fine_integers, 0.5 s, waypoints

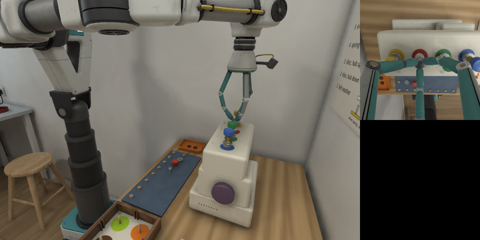R 667 -62 285, 0 0 -100, -66 -75 0, 12, tips 0 -11 199, 11 6 200, -12 6 200. Base. Camera 615 -671 500, -20 91 -36, 98 22 1
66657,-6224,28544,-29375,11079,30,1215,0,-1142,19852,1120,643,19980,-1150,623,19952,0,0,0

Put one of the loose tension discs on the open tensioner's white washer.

66691,-6218,25689,-29379,11082,35,0,0,-232,19549,-280,-157,19380,251,-167,19356,-5,-2,1
